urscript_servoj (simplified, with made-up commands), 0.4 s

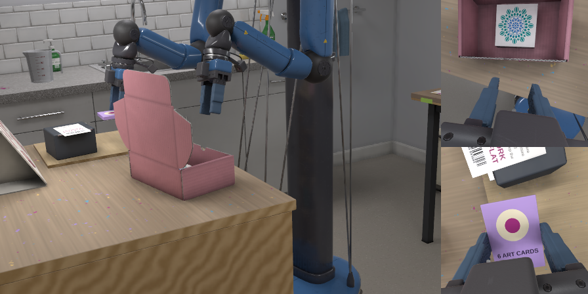R joints -11 10 106 -5 -105 22, 520 -153 122, 20 -5 -98, -22 -98 0, 72. L joints -15 -6 129 -15 -105 -1, 432 179 156, 34 16 -93, -12 -97 -21, 45. Torso joints 782. Base. Camera 1306 1354 484, -58 -76 -28, -78 62 -5
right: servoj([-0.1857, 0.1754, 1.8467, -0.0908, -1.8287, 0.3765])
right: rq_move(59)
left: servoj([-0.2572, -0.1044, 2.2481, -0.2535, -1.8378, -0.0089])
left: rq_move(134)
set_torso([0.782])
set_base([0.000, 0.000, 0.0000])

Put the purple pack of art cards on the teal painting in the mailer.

right: servoj([-0.1853, 0.1751, 1.8356, -0.0904, -1.8171, 0.3774])
right: rq_move(81)
left: servoj([-0.2567, -0.1072, 2.2396, -0.2525, -1.8273, -0.0063])
set_torso([0.825])
set_base([0.000, 0.000, 0.0002])
